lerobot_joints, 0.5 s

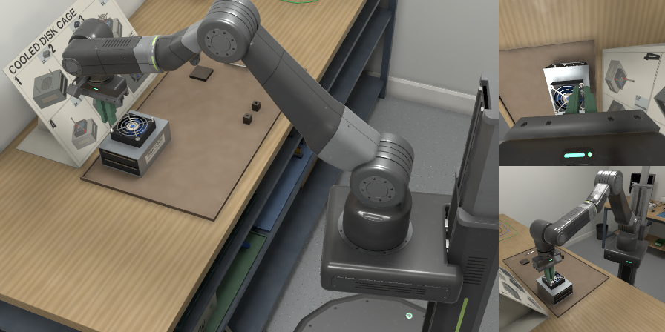R joints 8 54 49 0 77 -82, 702 -157 136, 0 0 -100, 96 -27 0, 8. Torso joints 465. Base. Camera 131 1134 1317, 13 -70 -70, -99 -15 -3
{"j1.pos": 8.1, "j2.pos": 53.7, "j3.pos": 49.4, "j4.pos": 0.0, "j5.pos": 76.9, "j6.pos": -82.3, "grip.pos": 7, "t1.pos": 465.1, "forward.pos": 0.0, "left.pos": 0.0, "turn_left.pos": 0.0}

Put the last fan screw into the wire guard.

{"j1.pos": 8.1, "j2.pos": 54.2, "j3.pos": 50.2, "j4.pos": 0.0, "j5.pos": 75.5, "j6.pos": -82.3, "grip.pos": 5, "t1.pos": 465.1, "forward.pos": -0.1, "left.pos": -0.1, "turn_left.pos": 0.0}
